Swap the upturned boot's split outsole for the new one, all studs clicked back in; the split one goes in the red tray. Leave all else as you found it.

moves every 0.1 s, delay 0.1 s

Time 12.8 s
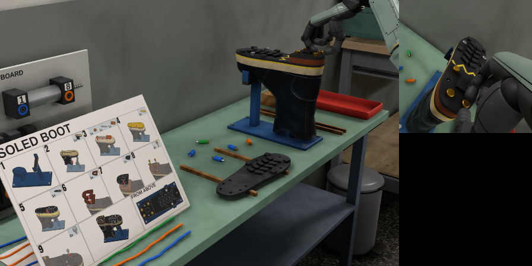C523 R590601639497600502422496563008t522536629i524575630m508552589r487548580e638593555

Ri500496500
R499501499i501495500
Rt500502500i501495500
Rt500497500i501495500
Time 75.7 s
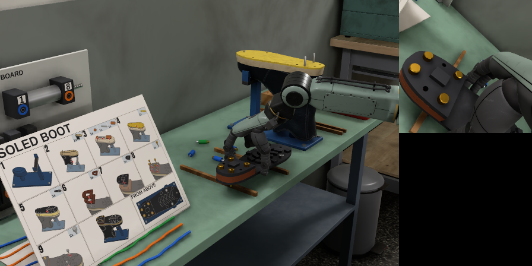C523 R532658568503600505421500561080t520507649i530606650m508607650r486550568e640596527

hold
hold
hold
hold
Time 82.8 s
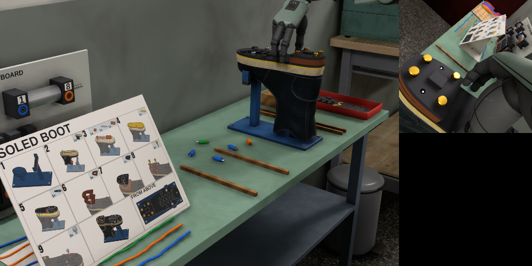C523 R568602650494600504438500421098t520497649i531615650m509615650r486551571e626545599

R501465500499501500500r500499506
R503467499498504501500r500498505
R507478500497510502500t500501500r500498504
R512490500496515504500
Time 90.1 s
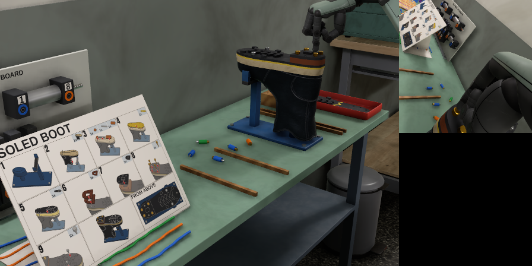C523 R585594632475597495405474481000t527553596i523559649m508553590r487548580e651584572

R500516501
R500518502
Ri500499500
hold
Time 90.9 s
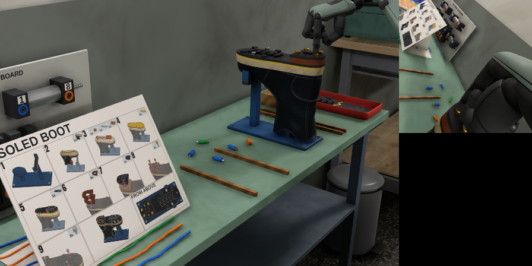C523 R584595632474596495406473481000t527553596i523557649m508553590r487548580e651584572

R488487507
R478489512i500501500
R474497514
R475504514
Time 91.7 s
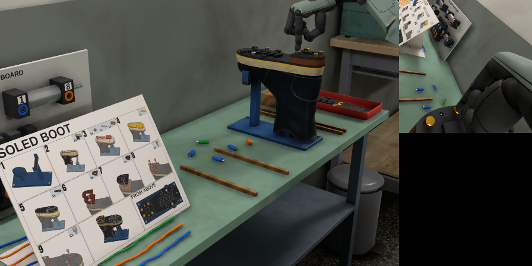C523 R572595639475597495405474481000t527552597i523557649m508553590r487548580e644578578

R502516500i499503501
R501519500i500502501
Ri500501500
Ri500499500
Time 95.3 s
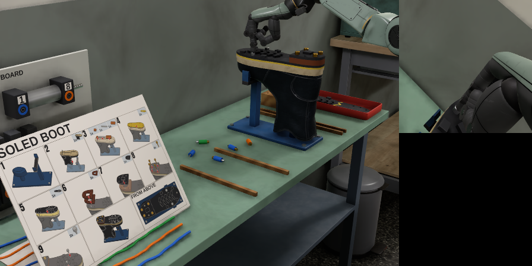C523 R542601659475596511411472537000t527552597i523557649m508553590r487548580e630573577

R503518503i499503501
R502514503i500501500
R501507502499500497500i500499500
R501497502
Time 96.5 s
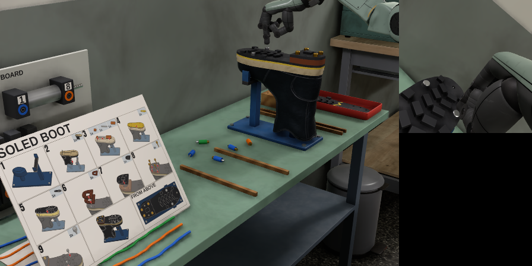C523 R555599675476597509411474537000t527553596i523558649m508553590r487548580e635567586

R498513497
R498516497
R498520497
hold
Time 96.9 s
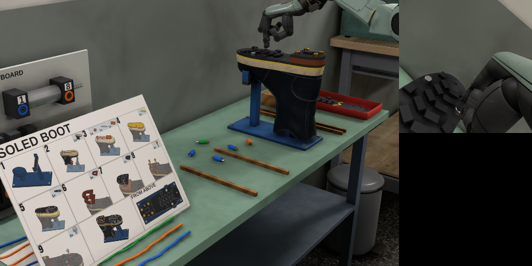C523 R555601675475596511411473537000t527553596i523558649m508553590r487548580e635567586

hold
R499514497i500499500
R500510497
R500502499
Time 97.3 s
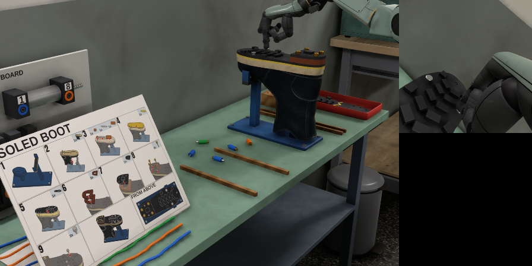C523 R554601675475596511411473537000t527553596i523558649m508553590r487548580e635567586

R501494501
R501486501
R501481500
R501483499i500501500
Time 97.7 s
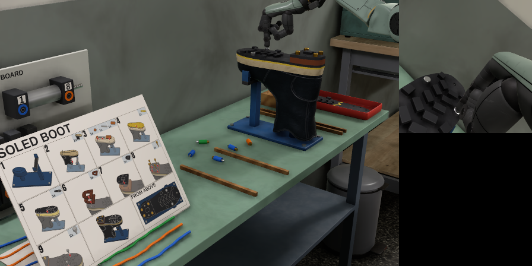C523 R555599675476597510411474537000t527553596i523557649m508553590r487548580e635567587

R500489499
R499496500
hold
hold
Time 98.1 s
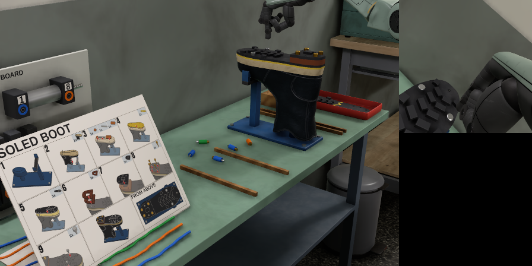C523 R555593675476597510411474537000t527552597i523556648m508553590r487548580e634566587

hold
hold
hold
R500496500
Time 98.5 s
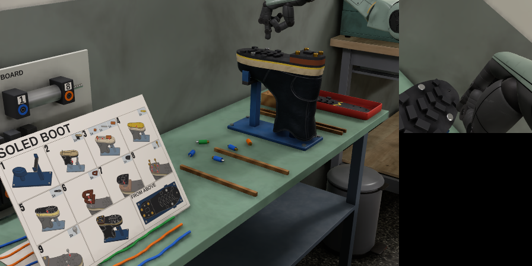C523 R555593675476597510411474537000t527552597i523556648m508553590r487548580e634566587

R500490500
R501481499
R503473496
R509469488
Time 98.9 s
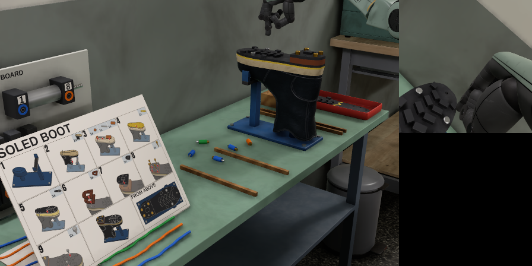C523 R555588674476597510411474537000t527552597i523556648m508553590r487548580e634565588

R514470481
R516476477
R516484478
R512491484
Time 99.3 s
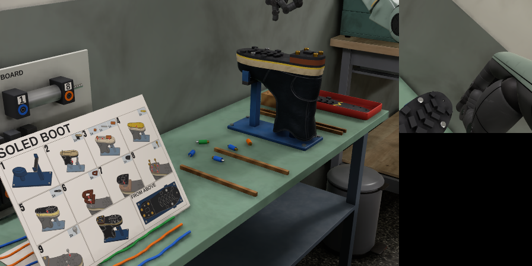C523 R560576667476596511411474537000t527552597i523556648m508553590r487548580e636568586

R507495491
R503498496
hold
hold
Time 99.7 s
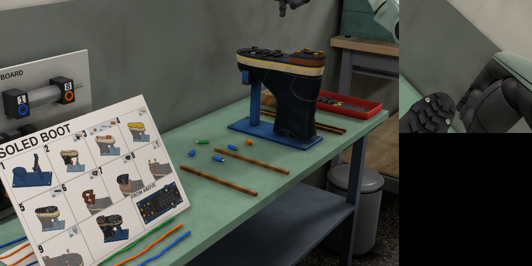C523 R564573662476597510411474537000t527552597i523556648m508553590r487548580e637571584

hold
Ri499503501
Rt500501509i499512504m500500505r500500501
Rt498492534i498531506m499502524r500498515
Rt495464550i500551503m498526549r499509544
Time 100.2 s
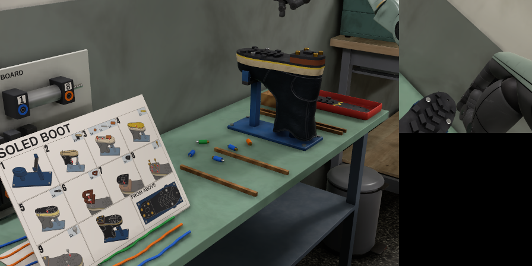C523 R564574662476597510411474537000t527553602i523563651m508552593r487548581e637571584

Rt494442540i503549499m497564552r497553562
Rt495444517i506538495m499561533r498572547
Rt498468501m500541509
Rt499487498m500520500r500527501
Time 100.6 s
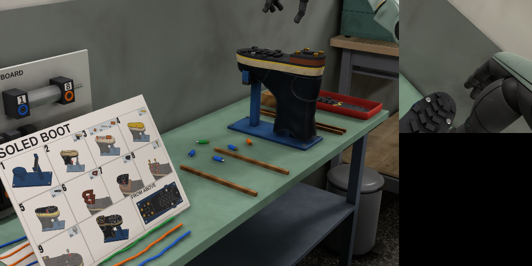C523 R564574662476597510411474537092t521500650i525617652m505606650r484592645e637571584

Rr500514498
hold
hold
Rr500502500
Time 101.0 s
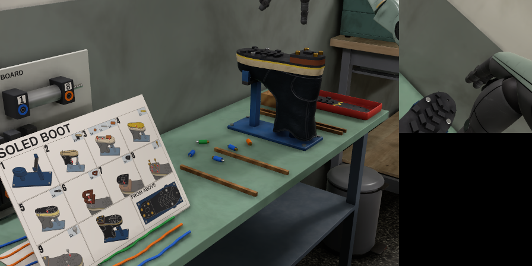C523 R564574662476597510411474537115t520488648i527624650m505625650r484624645e637571584

hold
hold
hold
hold
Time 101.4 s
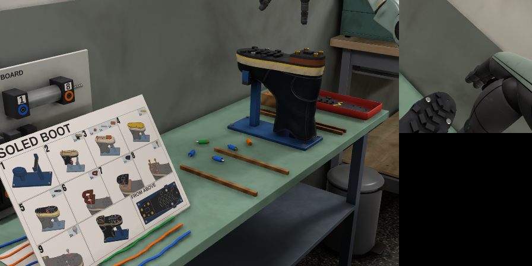C523 R564574662476597510411474537115t520487648i527624650m505626650r484626645e637571584

hold
hold
hold
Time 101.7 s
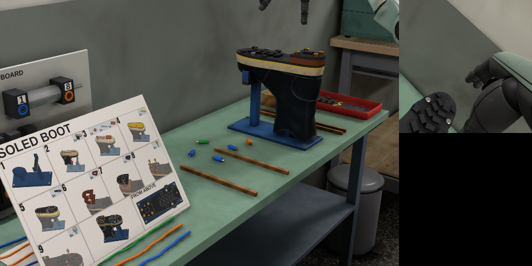C523 R564574662476597510411474537115t520487648i527624650m505626650r484626645e637571584

hold
hold
hold
hold
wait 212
done
